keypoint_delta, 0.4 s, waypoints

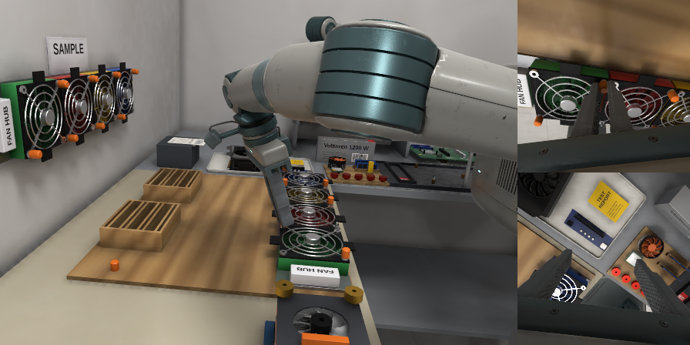R 175 209 1229, 0 100 0, 90 0 45, 100. L 70 319 729, 33 94 10, -28 0 96, 13. Base. Camera 385, 2 30 95, 100 -6 0

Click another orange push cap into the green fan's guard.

R499500500 L502510501503500487496500511 B500500500
